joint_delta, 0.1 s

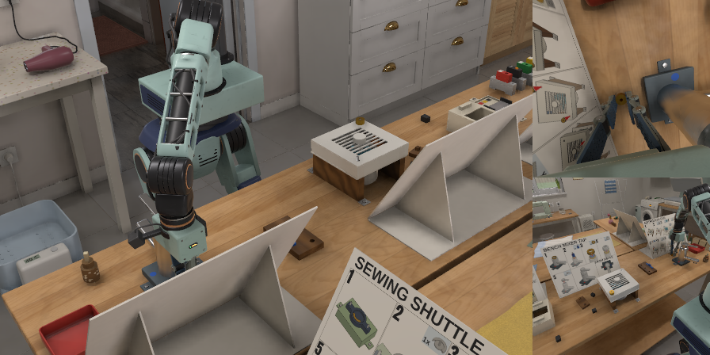R joints 24 62 -19 65 21 56 43, 554 -360 24, 0 0 -100, -100 -3 0, 21. Torso joints 418. Base. Camera 1465 -778 921, -70 48 -54, 59 81 -5

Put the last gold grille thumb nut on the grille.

R497475496506495518502479
